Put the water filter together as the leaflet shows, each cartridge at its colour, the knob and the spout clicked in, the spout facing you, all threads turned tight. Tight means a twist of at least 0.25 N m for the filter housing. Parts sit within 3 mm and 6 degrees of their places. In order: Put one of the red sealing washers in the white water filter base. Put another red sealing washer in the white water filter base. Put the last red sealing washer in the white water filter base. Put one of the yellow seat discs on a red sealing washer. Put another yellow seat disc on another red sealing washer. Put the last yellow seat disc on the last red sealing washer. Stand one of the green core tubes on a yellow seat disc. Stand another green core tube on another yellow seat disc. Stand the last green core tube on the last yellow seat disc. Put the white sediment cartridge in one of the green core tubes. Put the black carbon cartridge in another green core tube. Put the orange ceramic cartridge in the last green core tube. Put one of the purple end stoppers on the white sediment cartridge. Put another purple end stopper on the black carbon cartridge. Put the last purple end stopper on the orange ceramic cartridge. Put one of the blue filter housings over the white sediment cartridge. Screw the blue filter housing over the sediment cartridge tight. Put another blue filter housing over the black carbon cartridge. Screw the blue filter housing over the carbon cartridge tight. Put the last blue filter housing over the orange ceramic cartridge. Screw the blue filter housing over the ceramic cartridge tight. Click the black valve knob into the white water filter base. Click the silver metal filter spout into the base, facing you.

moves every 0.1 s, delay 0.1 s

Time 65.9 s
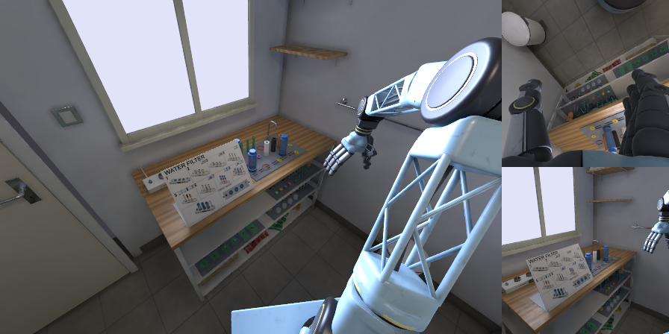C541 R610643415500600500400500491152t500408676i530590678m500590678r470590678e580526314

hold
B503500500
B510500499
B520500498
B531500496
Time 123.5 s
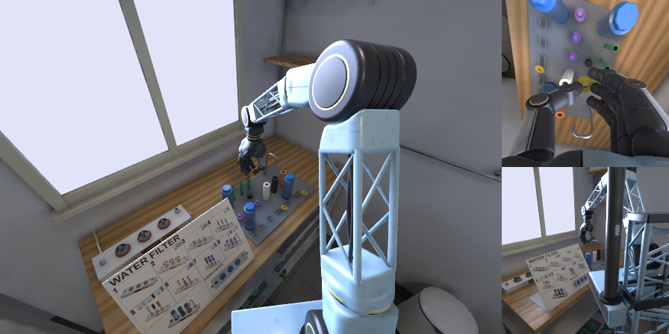C541 R498652420498600502417498556013t500483674i530512676m500519678r470514676e538526326

R441500468499495501500
R441500468499495501500
R441500468500496500500
R441500468500496500500
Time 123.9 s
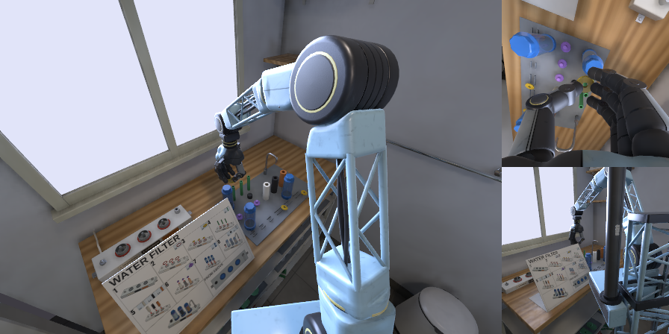C541 R474652408498600501414497550013t500483674i530512676m500519678r470514676e530525323

R441499468500496501500
R442499469500496501500
R442500468500496501500e479506501
R441500468499496501500e477507502
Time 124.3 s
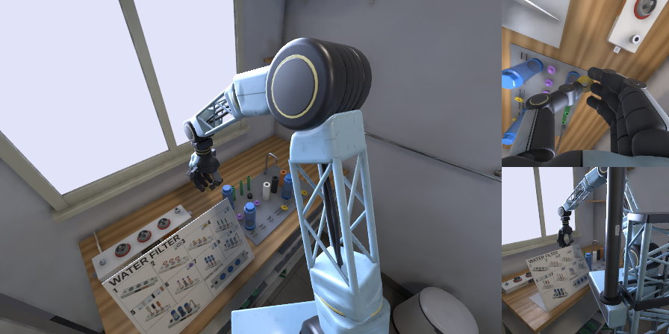C541 R450652395498600501411497546013t500483674i530512676m500519678r470514676e520526321

R441500469500496501500e474508502
R441501468500496501500
R441502467500496500500
R442504469500496500500
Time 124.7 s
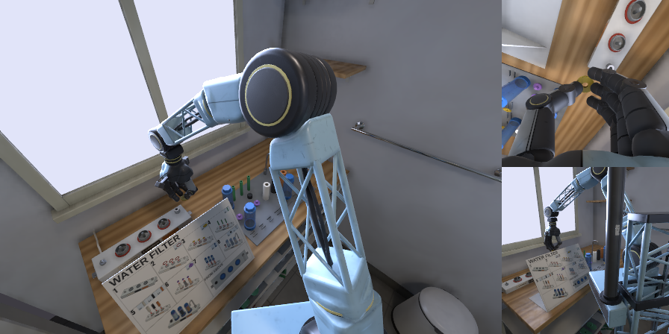C541 R425652383497600501409497541013t500483674i530512676m500519678r470514676e510529322

R442507469500496501500
R443511469500496501500
R444516469500496501500
R445522470500496501500
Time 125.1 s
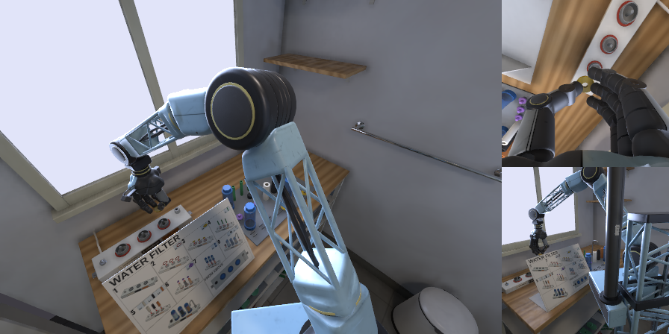C541 R402655370497600501407497535013t500483674i530512676m500519678r470514676e496535323

R447527472500496501500
R450532473500496501500
R453535475500496501500
R460535478
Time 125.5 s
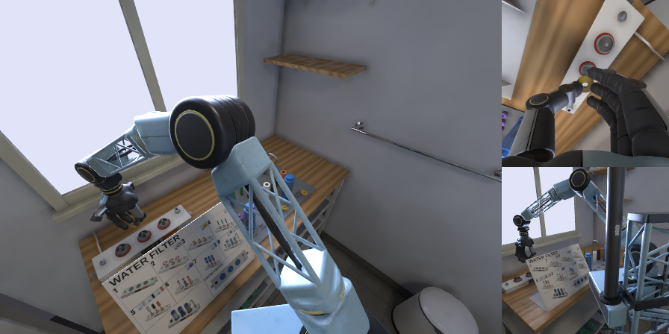C541 R380665359497600500405497530013t500483674i530512676m500519678r470514676e479546324

R469531483501498501500
R480523489
R489514494
R496506499
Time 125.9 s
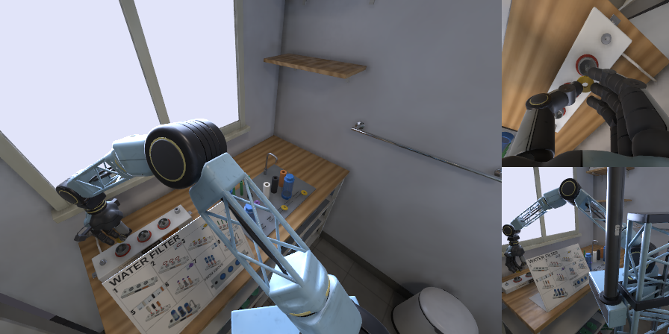C541 R365678351497600500404497527013t500483674i530512676m500519678r470514676e466557323

hold
hold
hold
R499503494500499500500
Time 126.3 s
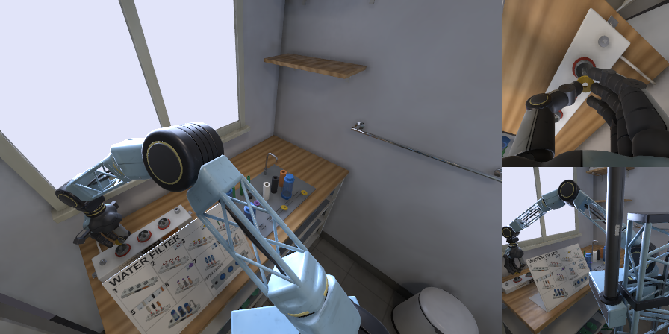C541 R365679351496600501404496527013t500483674i530512676m500519678r470514676e466558323

R498506488501499499500
R498508488
R499506493
R501506499
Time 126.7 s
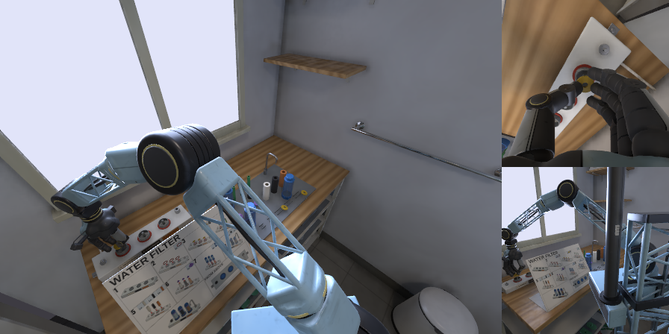C540 R364682348497600501404497526013t500483674i530512676m500519678r470514676e464558322

R500507500
R500507500
R500506500
R501505500
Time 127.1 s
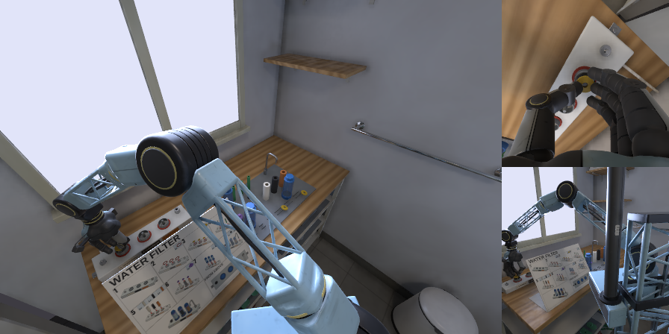C541 R364685347497600501404497526013t500483674i530512676m500519678r470514676e463559322

R500506500
hold
hold
hold
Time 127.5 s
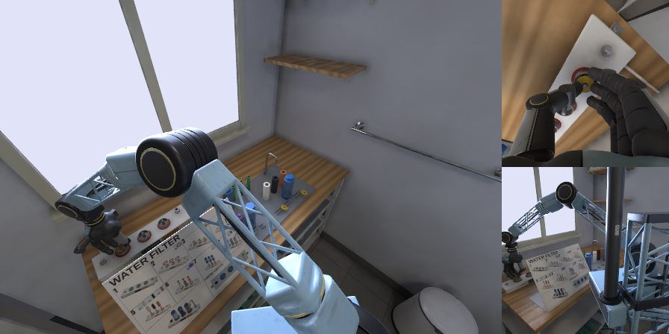C541 R364686348497600501404497526013t500483674i530512676m500519678r470514676e463560322

hold
Rt500500499i500504501m500498499r500504501
Rt500492501i500511502m500504500r500510502
Rt500487502i500515502m500508500r500513502
Rt500487502i500513501m500510501r500511501
Rt500491501
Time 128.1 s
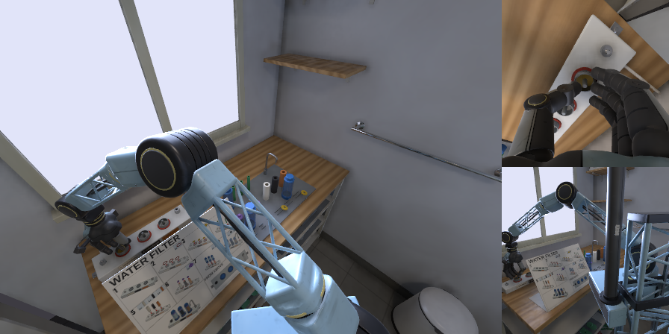C541 R364686348497600501404497526024t500476675i530523678m500524678r470524678e463560322

Rm500503500
hold
R501499500
R503495501500501500500
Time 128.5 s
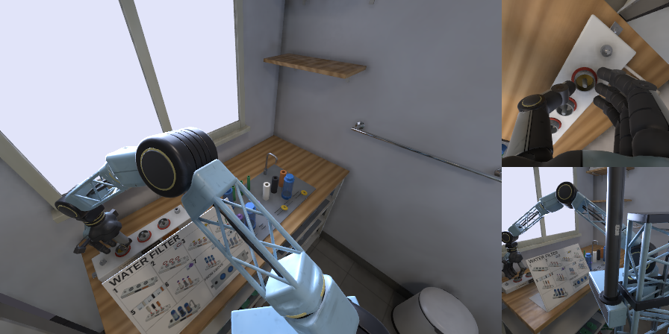C541 R364686348497600501404497526035t500470676i530528678m500528678r470528678e463560322

R506489503
R513478508500503500500
R522469514500505499500
R532461520500508500500
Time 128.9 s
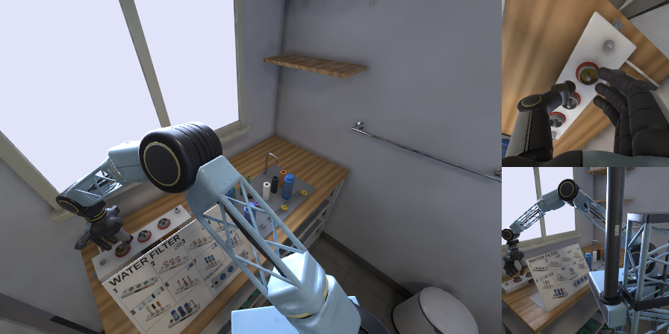C541 R368680350497600502404497529035t500470676i530528678m500528678r470528678e466557322

R540459524499509500500
R546459527499511500500
R549462529499511499500
R552468530500512499500
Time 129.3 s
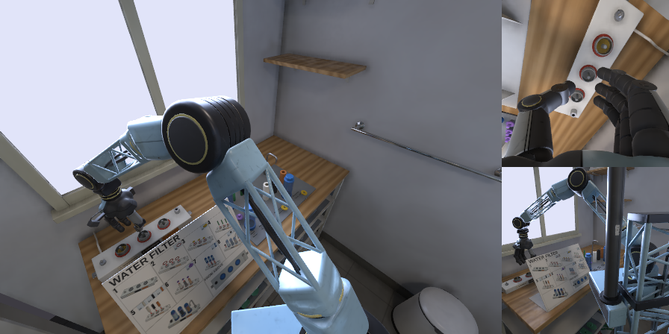C541 R384665359497600501409497542035t500470676i530528678m500528678r470528678e479544321

R554474531500513499500
R557481532499513499500
R558486532499513499500
R560492532499514499500
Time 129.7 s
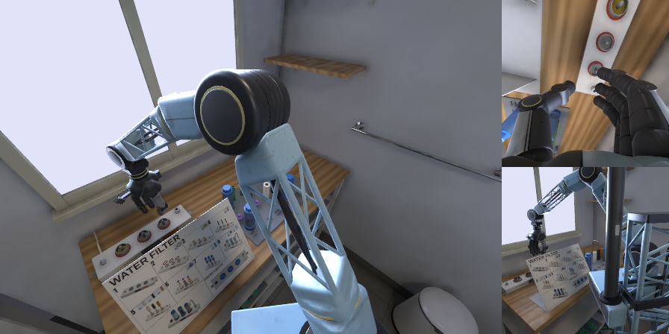C540 R407655371498600501418498557035t500470676i530528678m500528678r470528678e495534319

R561494531500514499500
R562497531500514499500
R562499530499514499500
R562500529499514499500
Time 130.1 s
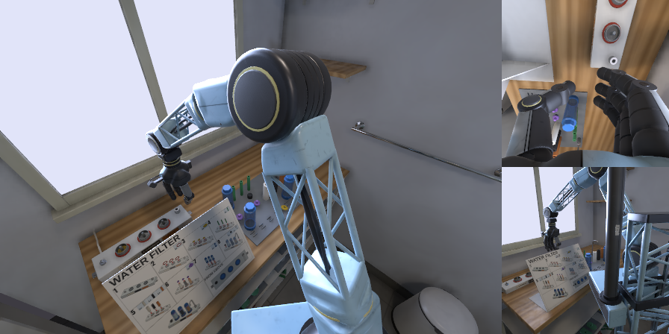C541 R435653385499600501433498574035t500470676i530528678m500528678r470528678e510527317

R562500529500514499500
R563500528500513499500
R563500528500513499500
R563500527499514499500
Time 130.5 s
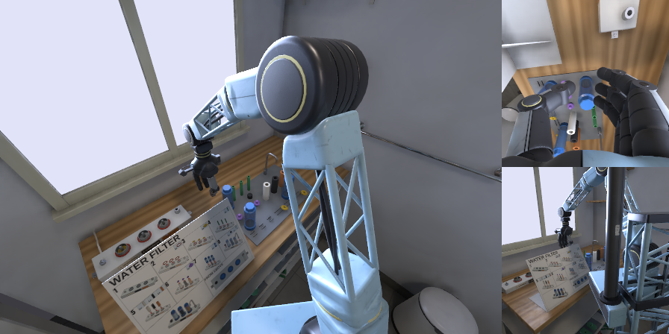C541 R460653396499600501448499585035t500470676i530528678m500528678r470528678e520524317

R563500526499514499500
R564500526500514499500
R565500525500514500500
R565500524500514500500
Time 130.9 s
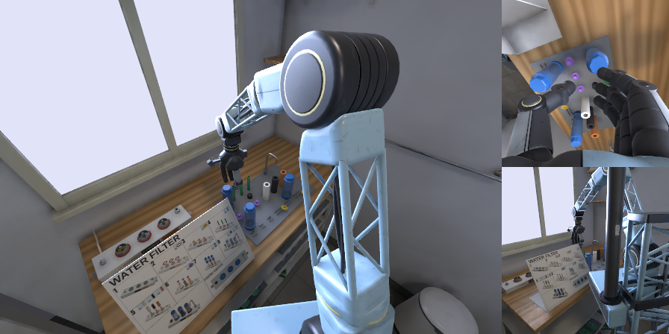C541 R483653405500600500464500593035t500470676i530528678m500528678r470528678e526523317

R565500523500514499500e522500506
R565500522500514499500e521501507
R565500522500513499500
R565501521500513500500
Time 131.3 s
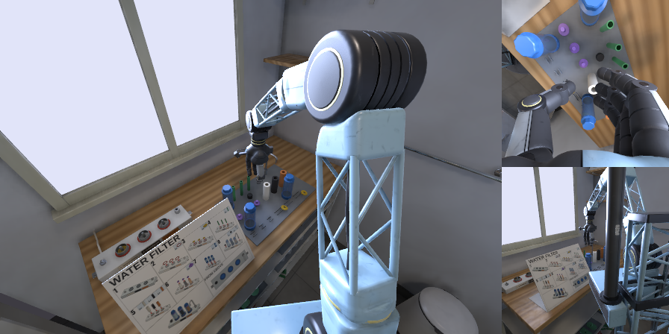C541 R510653414500600500483500599035t500470676i530528678m500528678r470528678e534523319

R565502521500514500500
R566504520500514500500
R566507519499514499500
R565510517499514499500
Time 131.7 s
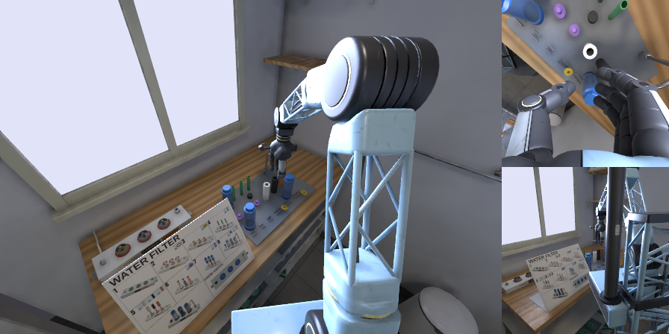C541 R540655423499600499505501600035t500470676i530528678m500528678r470528678e544525325

R565512517500513499500
R563516516500513500500
R557520514500512500500
R547526512500510500500
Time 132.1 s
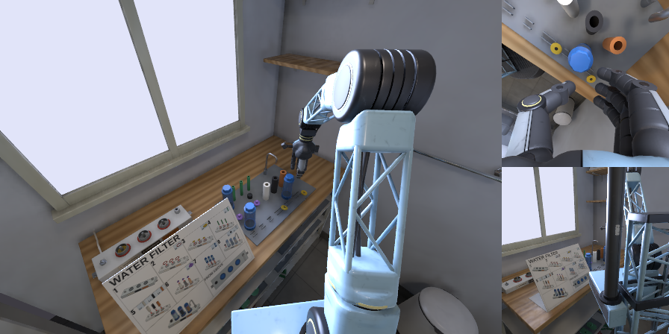C541 R565661429499600498523502597035t500470676i530528678m500528678r470528678e552531333

R534532508501507499500
R519539505
R508543502
R502542500500500500500
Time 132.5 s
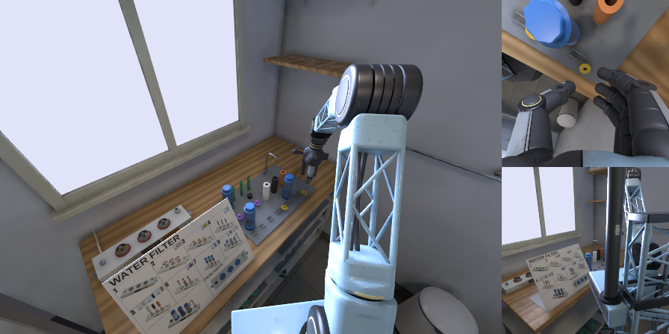C541 R575676431499600498529502596035t500470676i530528678m500528678r470528678e556538342

R500536499
R500526499
R500517500
R500508500
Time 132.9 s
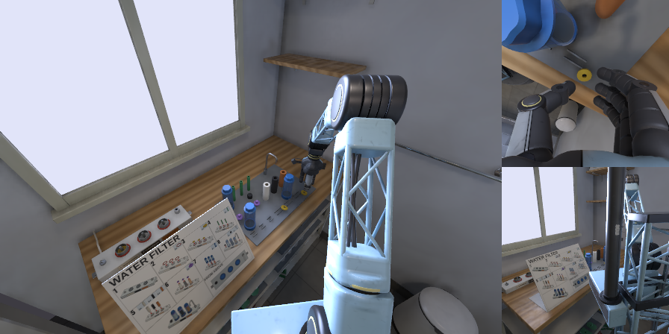C541 R575687431499600498529502596035t500470676i530528678m500528678r470528678e557542346

hold
hold
hold
R499505500
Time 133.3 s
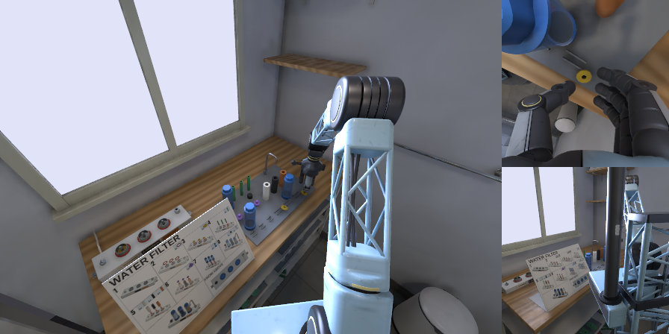C541 R575688431499600498529502596035t500470676i530528678m500528678r470528678e557543348

R499512500
R499519499
R499521500
R499517499
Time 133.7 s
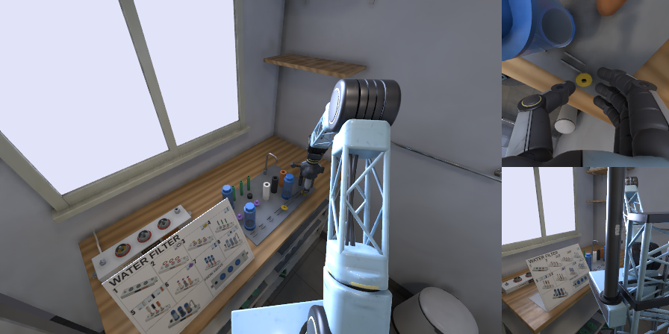C541 R575694431499600498529502596035t500470676i530528678m500528678r470528678e558545349

R500511500
hold
hold
R500500500
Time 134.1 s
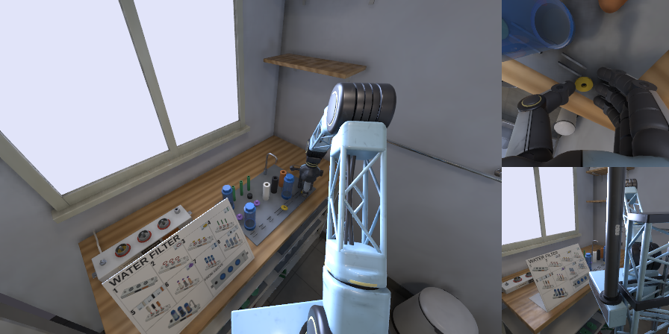C541 R575698431499600498529502596035t500470676i530528678m500528678r470528678e558548352

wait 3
Rt500503500i500496500m500497500r500496500
Rt500507500i500493500m500493500r500493500
Rt500510500i500490500m500490500r500490500
Rt500505500i500497500m500497500r500498500
Rt500503499i500498499m500498499r500498499
Rt500501500i500499500m500499500r500498500
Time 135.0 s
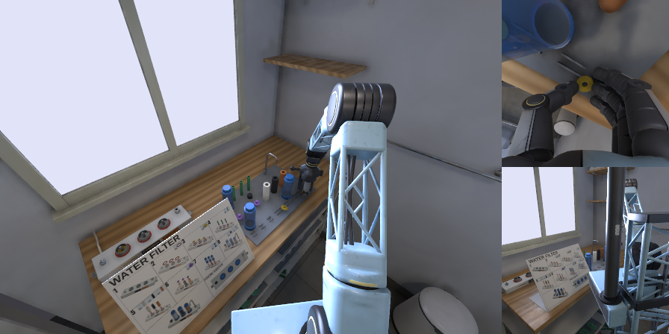C541 R575698431499600498529502596020t500477676i530521678m500521678r470520678e558548352

Rt500504500i500495500m500495500r500495500
Ri500496500m500496500
Rt500504500i500496500m500496500r500496500
Rt500503499
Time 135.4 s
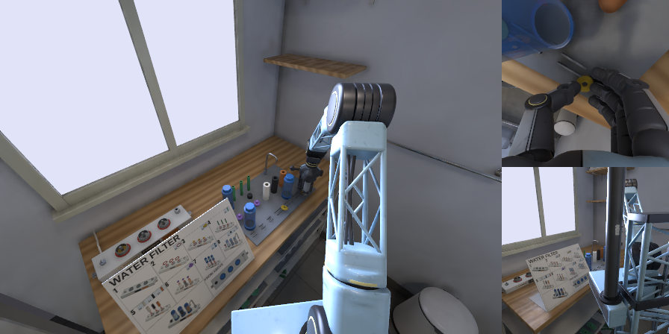C541 R575698431499600498529502596012t500481675i530516678m500517678r470516678e558548352

Rt500501500i500499500m500499500r500499500
Rt500501500r500499500
R500499500t500505499i500498499m500498499r500497499
R500496500t500499500i500499500m500500501r500499500
R500490500t500503499i500498499m500498499r500498499
R500481500t500498501i500500501m500500501r500502501
